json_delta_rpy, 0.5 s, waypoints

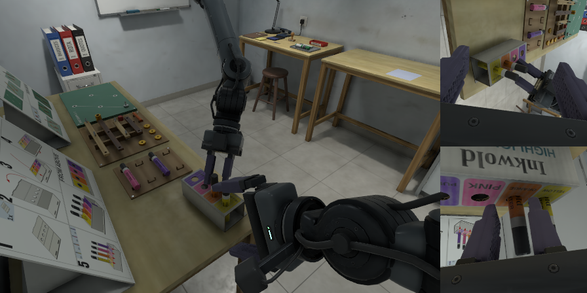R 115 -153 890, 50 45 -74, -66 76 1, 34. L 198 37 1005, 18 -79 -59, -8 -61 79, 94. Base. Camera 348 253 1332, -42 -69 -58, -85 52 -1

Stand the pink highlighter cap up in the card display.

{"right": {"position": {"x": 20.2, "y": -74.3, "z": 23.3}, "rotation": {"roll": 16.7, "pitch": 26.9, "yaw": -17.9}}, "left": {"position": {"x": -0.1, "y": -0.4, "z": -0.1}}}
